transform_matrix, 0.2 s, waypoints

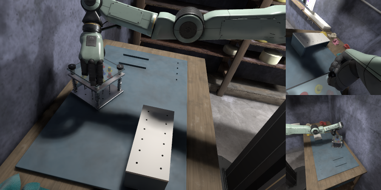R 764 115 1048, -2 7 -100, -26 96 7, 19, tips 20 35 148, 31 72 149, 8 75 149, -13 48 73. Base. Camera 547 664 1493, 5 -75 -66, -98 -17 12
matrix: -0.966 -0.258 -0.018 0.764 -0.259 0.964 0.068 0.115 0.000 0.070 -0.998 1.048; gripper: 0.019; thumb: 0.020 0.035 0.148; index: 0.031 0.072 0.149; middle: 0.008 0.075 0.149; ring: -0.013 0.048 0.073
base: 0.000 0.000 0.000

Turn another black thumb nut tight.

matrix: -0.966 -0.258 -0.017 0.764 -0.259 0.963 0.068 0.115 -0.001 0.070 -0.998 1.049; gripper: 0.005; thumb: 0.021 0.049 0.144; index: 0.029 0.065 0.147; middle: 0.008 0.069 0.147; ring: -0.013 0.049 0.070
